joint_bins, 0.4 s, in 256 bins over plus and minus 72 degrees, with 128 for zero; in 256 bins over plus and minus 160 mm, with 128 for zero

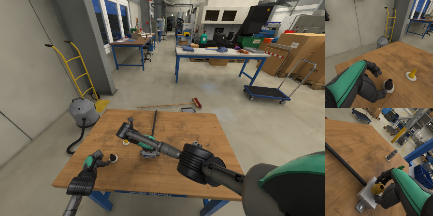R joints 45 -3 -54 53 8 -113 138, 478 -74 817, 0 0 -100, -15 -99 0, 24, tips 9 27 124, 24 69 126, 4 62 123, -10 43 56, -22 42 51. L joints -9 12 -14 107 -16 -47 85, 478 168 828, 45 -43 -78, -70 -72 0, 43, tips 15 -18 124, 24 -76 125, 7 -76 125, -10 -40 66, -22 -39 60. Torso joints 345. Camera 99 -27 1415, 75 -25 -61, -30 -95 1

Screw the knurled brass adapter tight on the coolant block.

146 142 98 143 172 122 148 129 132 119 129 128 134 128 129 142 129 128 126 134 128 126 133 128 128 128 129 128 128 128 114 128 128 128 128 128 128 128 128 128 128 128 128 128 128 128 128
